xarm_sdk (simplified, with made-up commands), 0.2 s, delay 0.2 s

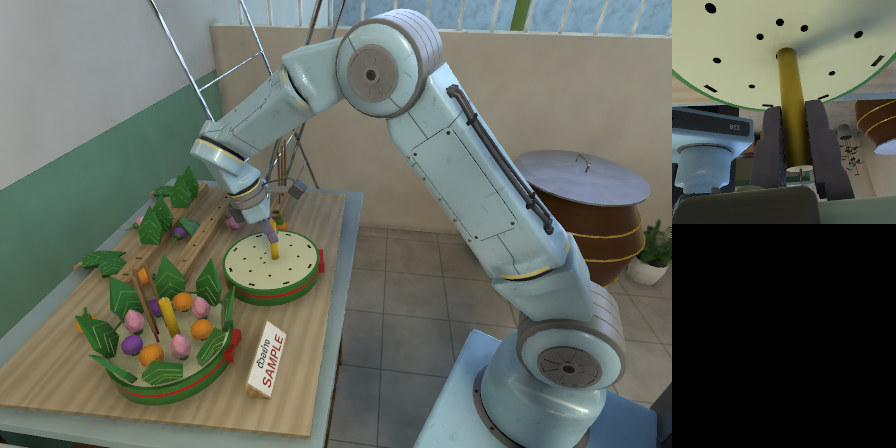R 561 22 112, -25 -23 -94, 67 -74 0, 14. Base. Camera 121 448 547, 47 -68 -56, -82 -57 1
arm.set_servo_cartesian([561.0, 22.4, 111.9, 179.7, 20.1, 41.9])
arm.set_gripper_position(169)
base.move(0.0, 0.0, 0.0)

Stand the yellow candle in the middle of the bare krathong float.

arm.set_servo_cartesian([560.9, 21.0, 96.7, 180.0, 20.2, 42.0])
arm.set_gripper_position(5)
